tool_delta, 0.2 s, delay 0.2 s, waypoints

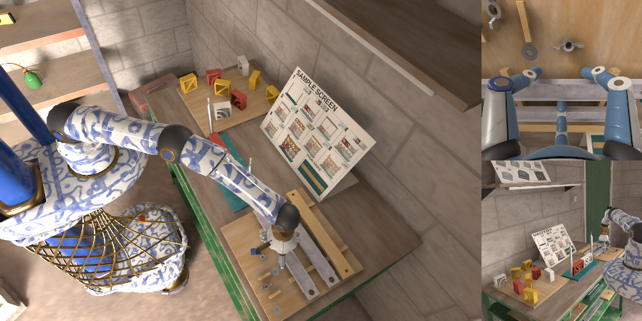R 130 955 336, 6 100 2, 3 -3 100, 70, tips 0 -43 147, 37 22 147, -37 21 146. Base. Camera 992, 0 81 58, 100 0 0

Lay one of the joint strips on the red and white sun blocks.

R500500501500500500490t500505500i496497500m511494501 B500500500
